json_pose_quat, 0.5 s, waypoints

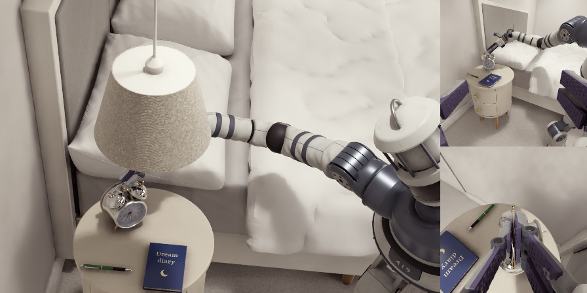R 398 -679 171, 78 -9 -62, -17 -98 -7, 3. L 444 54 343, -33 -93 -14, -94 33 5, 120. Camera 1116 325 1490, -53 -50 -69, -74 67 8
{"right": {"position": [0.398, -0.679, 0.171], "rotation": [0.006, 0.895, -0.093, 0.435], "gripper": 0.003}, "left": {"position": [0.444, 0.054, 0.343], "rotation": [0.546, 0.449, -0.605, 0.366], "gripper": 0.120}}

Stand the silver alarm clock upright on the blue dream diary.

{"right": {"position": [0.399, -0.678, 0.190], "gripper": 0.000}}
